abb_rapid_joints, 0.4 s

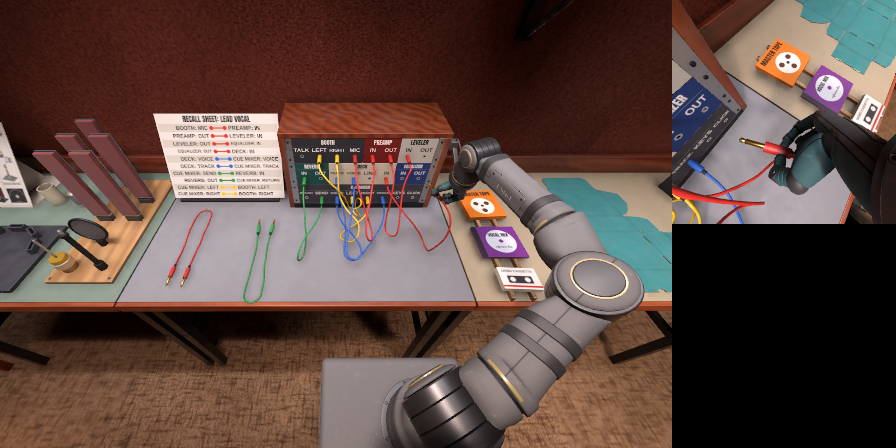R joints 64 65 85 80 109 -74 -65, 580 -132 181, 33 57 -76, 4 -81 -59, 1, tips 14 28 90, 17 46 91, 6 38 52. Torso joints 561. Base. Head 0 49. Camera 18 158 711, 66 0 -75, 0 -100 0
MoveAbsJ [64.1,65.3,85.0,79.9,109.0,-74.2,-65.0], vmax, fine, tool0;
g_MoveTo 1.4;
Set_thumb [14.1,28.1,89.5];
Set_index [16.6,46.4,91.4];
Set_middle [5.7,38.0,52.3];
Set_torso [561.0];
Set_base [0.0,0.0,0.0];
Set_head [-0.1,48.8];

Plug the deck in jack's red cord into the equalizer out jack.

MoveAbsJ [45.2,72.7,77.2,56.4,107.4,-74.9,-60.0], vmax, fine, tool0;
g_MoveTo 0.0;
Set_thumb [16.1,37.9,85.4];
Set_index [16.9,37.2,85.7];
Set_middle [5.7,38.0,52.2];
Set_base [0.1,0.0,0.0];
